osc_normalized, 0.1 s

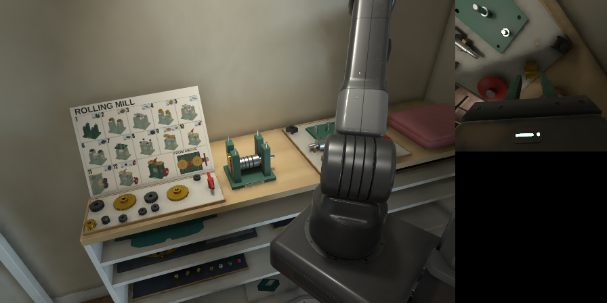R 283 -612 91, 0 0 -100, 33 -94 0, 38. Camera -110 457 629, 63 -55 -55, -70 -71 -9

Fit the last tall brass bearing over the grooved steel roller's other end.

[0.002, 0.001, -0.023, 0.000, 0.000, 0.000, 0.31]
